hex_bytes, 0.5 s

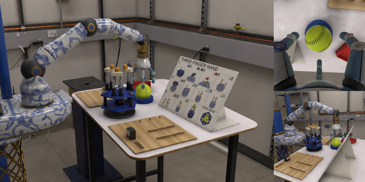R 29 542 1810, 0 100 0, 0 0 100, 120, tips 0 -68 147, 59 34 147, -59 34 147. Base. Camera 650, 0 31 95, 100 1 0

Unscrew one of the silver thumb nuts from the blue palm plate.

8097FC78C80080080026C800800800800800800800800800800800800
